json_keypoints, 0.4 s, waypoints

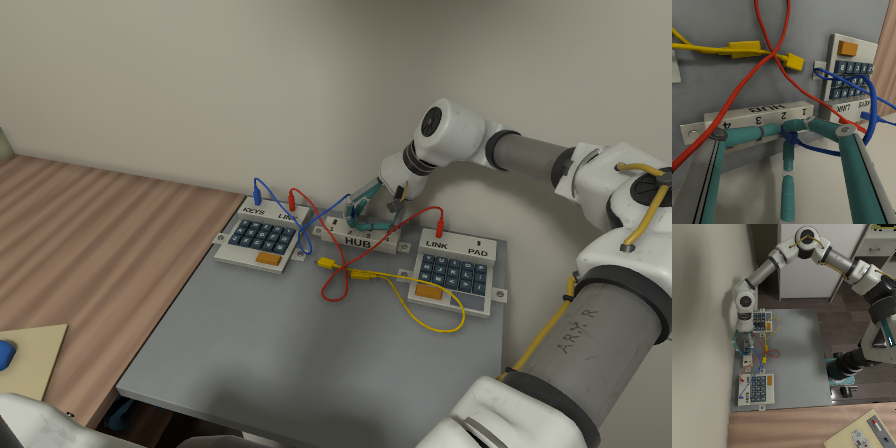R 671 -28 46, 10 52 -85, 45 73 51, 14, tips 0 -12 199, 12 -2 196, -9 13 197. Base. Camera -21 -202 673, 71 22 -67, 28 -96 -2
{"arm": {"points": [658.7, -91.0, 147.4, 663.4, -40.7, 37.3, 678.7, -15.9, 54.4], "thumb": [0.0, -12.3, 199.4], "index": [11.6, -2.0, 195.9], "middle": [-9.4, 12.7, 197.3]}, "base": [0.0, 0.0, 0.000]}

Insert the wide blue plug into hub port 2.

{"arm": {"points": [659.8, -89.7, 139.3, 667.3, -34.8, 32.4, 676.4, -20.1, 42.4], "thumb": [0.0, -18.4, 201.5], "index": [-1.3, 0.1, 193.0], "middle": [1.7, 3.9, 193.0]}}
